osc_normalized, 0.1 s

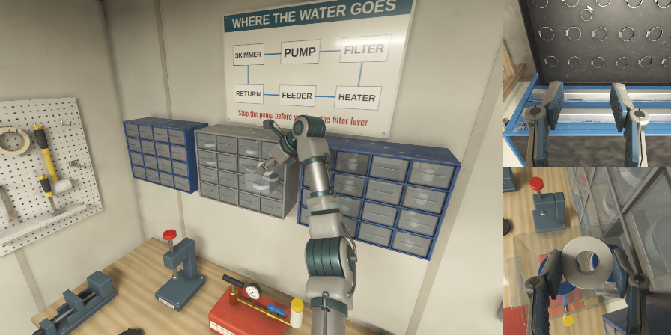R 372 -749 1632, 68 -26 -69, -16 -97 20, 51. L 648 300 1085, 12 1 -99, -1 100 1, 50. Base. Head -59 20. Camera 34 -84 1904, 48 -81 -35, -86 -51 0

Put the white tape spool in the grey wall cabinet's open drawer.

[0.002, -0.001, -0.032, 0.000, 0.000, 0.000, 0.14, 0.000, 0.000, 0.000, 0.000, 0.000, 0.000, -0.05, 0.000, 0.000, 0.000, 0.000, 0.000]
